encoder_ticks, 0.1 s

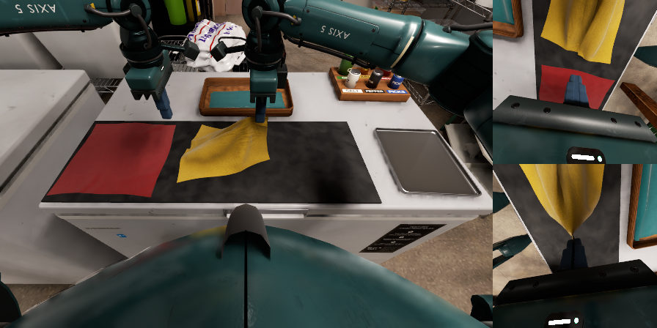R joints 90 16 -83 83 -90 97 158, 487 -32 975, -1 0 -100, 100 -3 -1, 2. L joints 111 37 -112 92 -74 80 139, 499 184 975, 1 0 -100, -100 4 -1, 0. Torso joints 366. Base. Head 0 52. Camera 104 0 1287, 61 0 -79, 0 -100 0
3076,2234,1104,2994,1023,3157,3850,2,3312,2469,768,3099,1208,2959,3625,0,366,0,0,2048,2047,2640

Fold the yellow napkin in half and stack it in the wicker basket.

3094,2227,1113,2977,1036,3174,3838,0,3330,2473,777,3100,1221,2979,3635,0,366,0,0,2048,2048,2640
